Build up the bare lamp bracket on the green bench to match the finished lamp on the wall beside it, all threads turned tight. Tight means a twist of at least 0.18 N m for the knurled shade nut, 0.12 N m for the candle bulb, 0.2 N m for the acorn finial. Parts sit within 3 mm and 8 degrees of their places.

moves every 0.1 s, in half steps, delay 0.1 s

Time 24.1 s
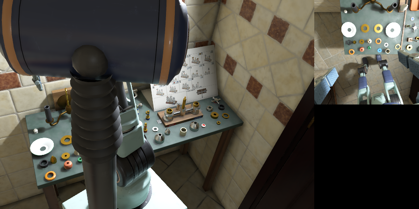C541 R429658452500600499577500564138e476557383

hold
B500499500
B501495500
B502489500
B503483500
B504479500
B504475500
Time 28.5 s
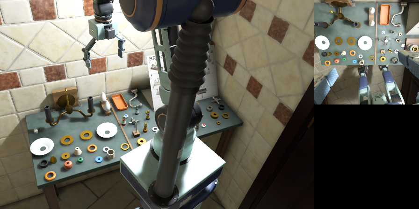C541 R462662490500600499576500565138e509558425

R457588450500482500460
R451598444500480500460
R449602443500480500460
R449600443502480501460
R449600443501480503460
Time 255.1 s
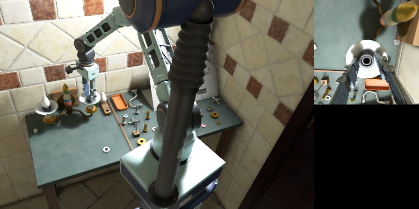C541 R441719507500600500417500556042e500595472

R500502500500384500500
R500502500500384500500
R500500500500384500500
R500500500500388500500
R500500500500402500500
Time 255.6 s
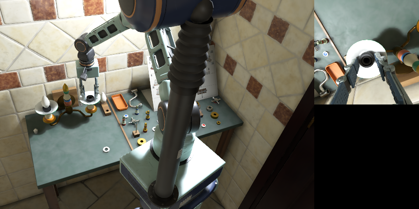C541 R441719507500600500411500454042e508600478

R500500500500424500487
R500500500500456500500
R501500498500486500500
R500500500500524500500
R500500500498558499500
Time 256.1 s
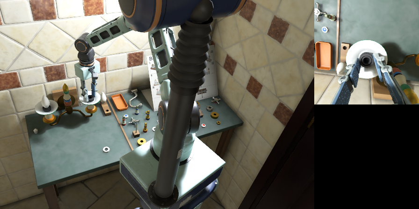C541 R441719507500600500428500430034e509602480

R500500500498588499500
R500500500500606500500e481482485
R500500500500612500500
R500500500500614500500
R500502500500616500500
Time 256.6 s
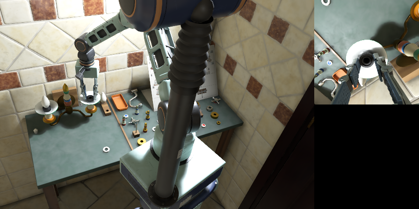C541 R441720508500600499402500517034e504597475

R500502500500618500500
R500502500500614500500
R498502499501616498500
R498502499501616498500
R500502500500616500500
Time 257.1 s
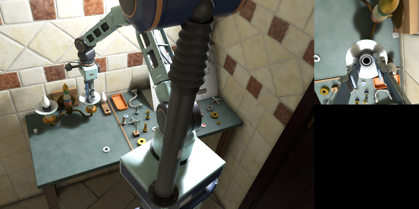C541 R441720507500600500470501595034e495593468

R500502500500616500500
R500502500500616500500
R500502500498616499500
R500502500498616499500
R500502500500614500500
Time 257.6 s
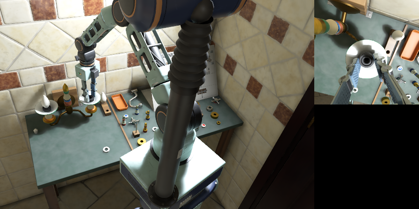C541 R441720507500600499571501571034e487590462

R499502502500614500500
R499502502500616500500
R499502502500618500500
R500502500500618500500
R500502500500616500500
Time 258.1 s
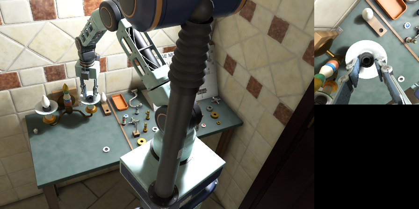C541 R441720507500600499596500471034e479591455

R500502500501616498500e473506478
R500502500501616498500
R502502501500616500500
R502502501498616499500
R502502501498618499500
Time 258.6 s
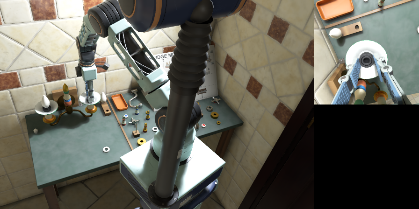C541 R441720507499600499519499402034e472592449

R502502501501616498500
R500502500501616498500
R500502500499612497500
R500502500501598498500
R500502500500576500500
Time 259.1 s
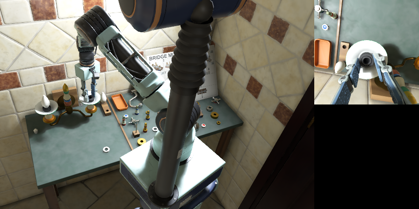C541 R441720508500600499426499433034e464597442

R500502500500542500500
hold
R500500500500502500500
hold
R500500500500500500510
R500502500500502500507
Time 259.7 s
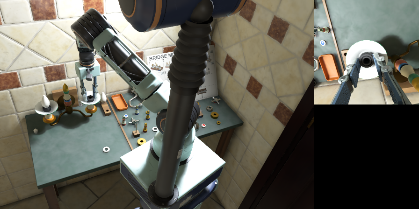C541 R441720508500600499414499448034e463597441

R500502500500500500500
R500500500500476500500
R500498500500444500500
R500500500500414500500
R500500500500392500500
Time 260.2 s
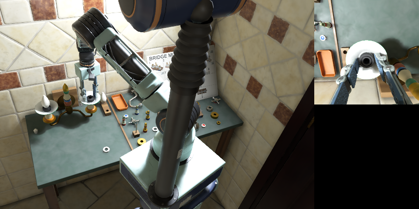C541 R441720508500600499432499427042e465596443

R500500500500386500500
R500498500500384500500
R500500500500384500500
R500500500500384500500
R500500500500384500500
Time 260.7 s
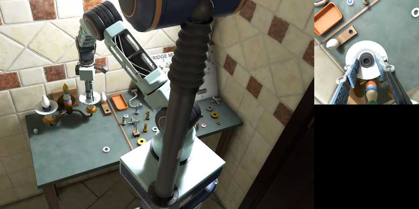C541 R441720508500600500531499405042e472592449

R500500500499384502500
R500500500499384502500
R500500500500382500500
R500500500500384500500
R500500500500384500500
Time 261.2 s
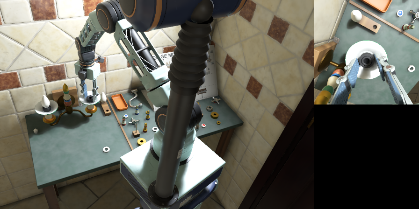C541 R441720507500600500599500484042e481591456

R502500501500384500500
R500500500500384500500
R500500500500384500500
R500500500500384500500
R501500498500386500500
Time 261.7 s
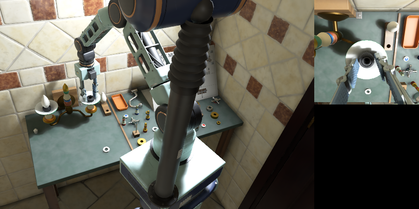C541 R441720508500600500561500579042e489591463

R501500498500384500500
R500500500500384500500
R500500500500384500500
R499500502500384500500
R500500500500386500500
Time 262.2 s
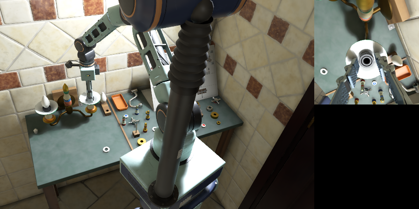C541 R441720507500600500458500591042e497593470

R500500500500384500500
R500500500500384500500
R500502500500384500500
R500500500500384500500e532524528
R500500500500386500500
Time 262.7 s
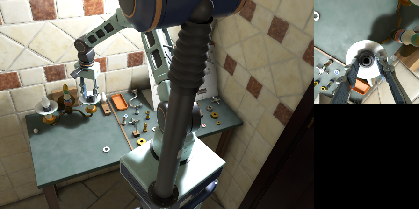C541 R441720507500600499400500505042e505598477

R500500500500388500500
R500502500500404500500
R500500500500424500486
R500500500500454500500
R500500500500484500500
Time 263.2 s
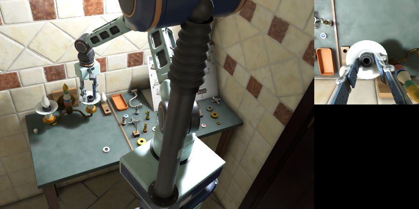C541 R441720508500600500431500427039e510603480

R500500500500522500500
R500500500500556500500
R501500498500584500500
R501500498500602500500
R501502498500608500500
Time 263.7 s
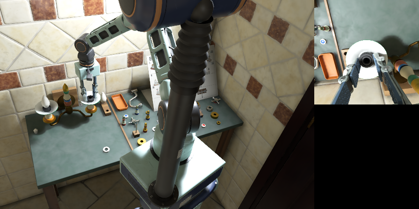C541 R441720508500600500407500463035e506599477

R501502498500610500500
R500502500500610500500
R500502500500612500500
R500502500500610500500
R498502499500610500500e477488480
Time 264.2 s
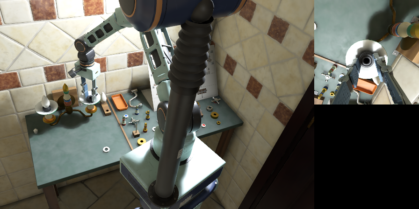C541 R441720508500600499421501561035e499594472

R498502499500610500500
R498502499500612500500
R498502499500610500500
R498502499500610500500
R498502499500610500500
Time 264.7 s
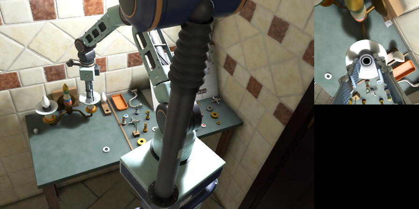C541 R441720507500600500512500599035e492592465

R500502500498610499500
R499502502498608499500
R499502502500608500500
R499502502500610500500
R500502500500610500500
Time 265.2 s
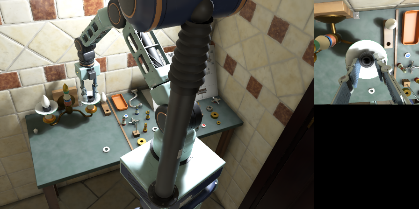C541 R441720507500600499591500541035e483591459

R500502500500612500500
R500502500500612500500
R500502500501612498500
R500502500501610498500
R502502501501610498500
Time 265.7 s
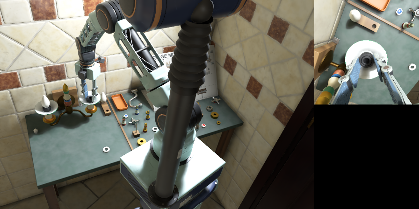C541 R441720507500600499581500442035e475592452

R502502501500610500500
R502502501500612500500
R502502501499608497500
R502502501499598497500
R502502501498588499500
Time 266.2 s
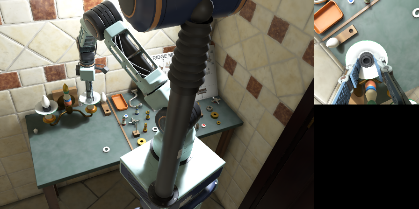C541 R441720508500600499493499400035e468594446

R502502501500574500500
R500502500500564500500
R500502500500554500500
R500502500500542500500
R500502500500526500500
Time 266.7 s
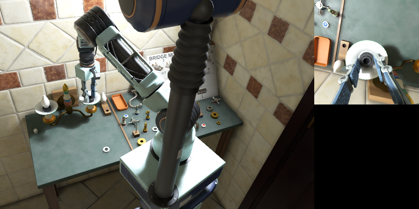C541 R441720508499600500437499422035e464597442

hold
hold
R500500500500502500510
R500500500500502500509
hold
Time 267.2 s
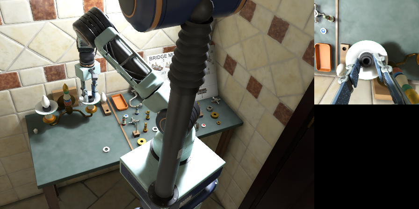C541 R441720508499600500431499428040e464597442

R500500500
R500498500
R500486500
R500472500500494500500
R501468503500470500500
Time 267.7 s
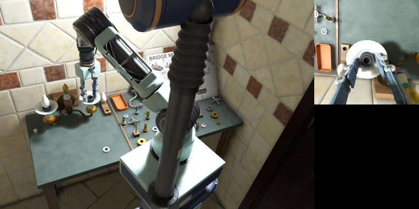C541 R441718508499600500432499427044e465595441

R501472505501442498500
R505478512501420498500
R505484515500408500500
R508490518498404499500
R507492520500404500500
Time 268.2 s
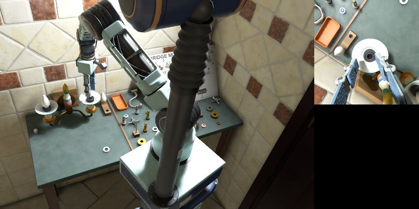C541 R442712511500600500498500400044e471591446

R507496520500404500500
R509498521500404500500
R509500521500406500500
R509502521500404500500
R509502521500404500500
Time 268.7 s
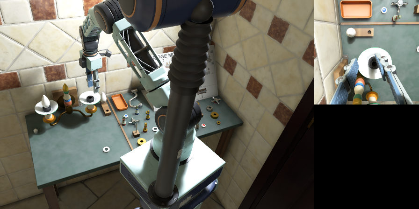C541 R444712516500600500577500436044e479590454

R507504520500406500500
R507504520500404500500
R509506521500406500500
R510506527500424500500
R513512533500446500500
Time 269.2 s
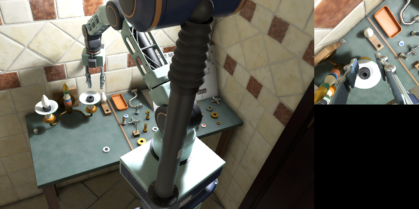C541 R446713522500600500599500515044e485592462

R519524548499472502500
R525540558499490502500
R521554551500498500500
R512558532
R504546514
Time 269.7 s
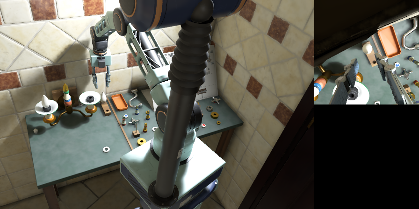C541 R451724534500600499596500528044e488605472

R502532504
R502516501
hold
hold
hold
R498512499
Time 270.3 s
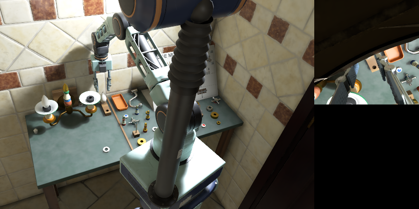C541 R451728535500600499596500527044e487607473

R498528499
R500544500
R500552500
R500554500
R500548500
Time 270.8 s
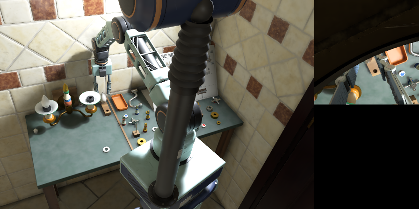C541 R451738535500600499596500527044e486615475

R500536500
R500526500
R500512500
hold
hold
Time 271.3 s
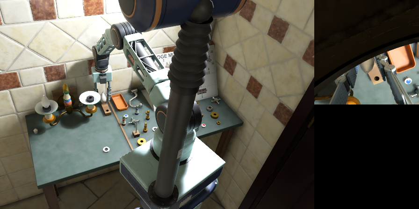C541 R451746535500600499596500527044e485619476

R500500500500500500485
R500502500
hold
hold
hold
